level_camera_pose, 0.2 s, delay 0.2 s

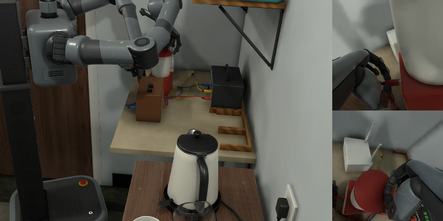R 23 591 1653, -12 99 -11, 70 16 70, 0, tips 16 36 107, 24 46 106, 6 44 69, -15 74 121. L -72 759 1695, 34 93 17, 9 14 -99, 0, tips 17 -34 108, 25 -55 109, 6 -45 63, -14 -43 57. Base. Camera 798, 2 48 88, 100 -5 0
R506648663488599489570516570000t500500500i500500500m500500500r500500500 L482690674534593517509514401000t500500500i500500500m500500500r500500500 B500500500

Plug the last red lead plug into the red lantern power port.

R507653662486598485570520569000t501504499i500502501 L484690674534593516509514401000t505483493i499518485
